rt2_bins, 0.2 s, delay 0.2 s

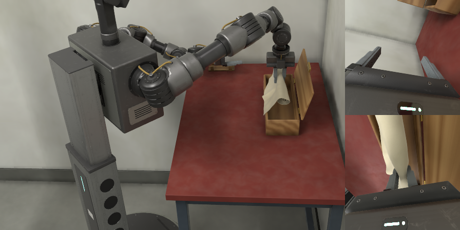R 678 -224 149, 0 1 -100, 74 -68 0, 21. L 747 103 140, 84 -55 0, 0 0 -100, 110. Base. Camera -617 -1453 1190, 43 71 -56, 82 -57 -9

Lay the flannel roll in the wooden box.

0 129 127 127 128 128 128 229 128 128 128 128 128 128 0 128 128 128
